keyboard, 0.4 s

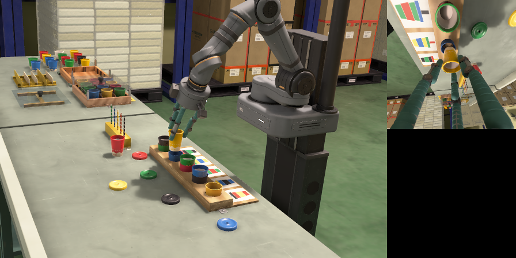R -23 576 1556, -28 91 32, -38 20 -90, 47. Base. Camera 706, 2 34 94, 100 -6 0

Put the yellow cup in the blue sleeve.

> d2 f3 w2 x2
